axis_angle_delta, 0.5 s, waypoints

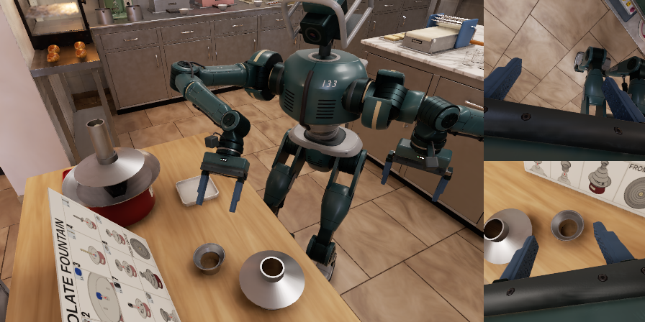R 596 -20 152, 73 21 -65, 27 -96 0, 76. L 279 359 151, 0 0 -100, 0 -100 0, 110. Base. Camera 1003 349 668, -66 -47 -58, -56 83 -2

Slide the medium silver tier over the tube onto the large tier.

right position: 0.7 14.3 -3.7; rotation: 0.01 -0.01 1.00 15.5
left position: 0.0 0.0 0.0
base: 0.0 0.0 0.0
